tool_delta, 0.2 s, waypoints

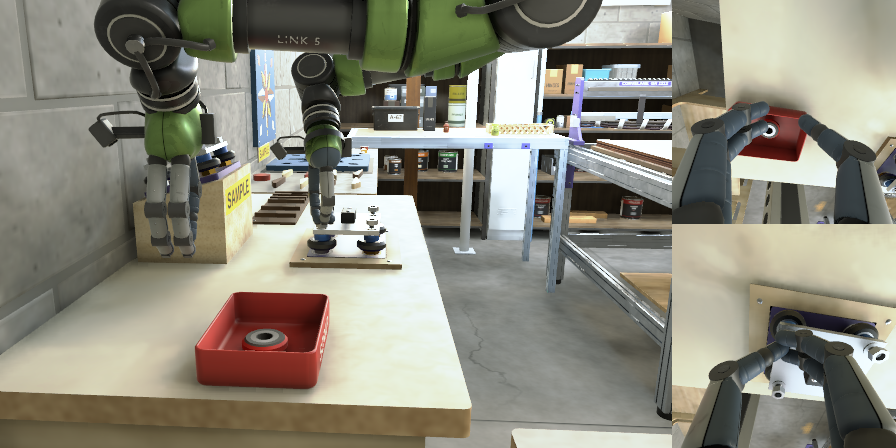R -20 221 936, 1 100 -1, -17 1 98, 0, tips 0 -4 139, 12 0 140, -12 2 141. L -168 164 612, 0 100 0, 0 0 100, 32, tips 0 25 145, 12 -25 146, -12 -25 147. Base. Camera 291, 0 24 97, 100 0 0

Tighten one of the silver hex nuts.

R502502504499501507500t500515491i500493497m500490495 L501500501500500500500t500500500i500500500m500500500 B500500500
